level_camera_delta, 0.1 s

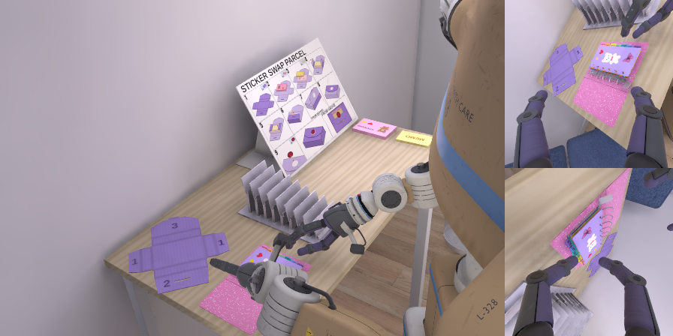R 23 764 846, -84 55 -1, -50 -78 -37, 31, tips 0 -25 146, 0 23 146. L -77 712 716, -27 62 74, 87 49 -9, 126, tips 0 75 146, 0 -74 147. Base. Camera 820, -5 54 84, 99 10 0

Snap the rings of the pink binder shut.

R500498499508491488505t500498500i500503500 L493505505497504509500 B500500500
